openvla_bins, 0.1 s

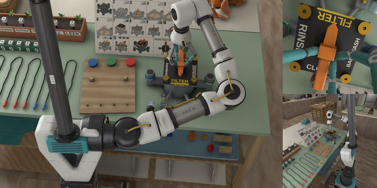R 165 -137 1624, 3 59 80, -93 -27 24, 19, tips 0 -28 198, 8 9 197, -2 8 196. Base. Camera 1411, -2 -57 -82

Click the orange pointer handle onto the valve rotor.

128 128 128 128 128 128 7 128 117 131 136 135 133 120 135 133 128 128 128
